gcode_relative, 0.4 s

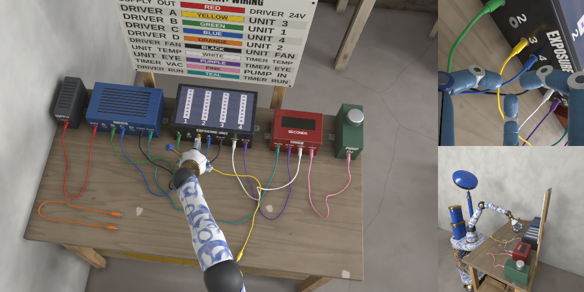R 636 234 92, 66 -2 -75, 33 -89 32, 23, tips 0 -20 132, 17 10 133, -17 10 133. Base. Camera 44 97 1478, 41 4 -91, 12 -99 0

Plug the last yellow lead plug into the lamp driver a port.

G91 G1 X-76.9 Y-55.1 Z-4.1 A7.0 B19.4 C14.4 S27.3
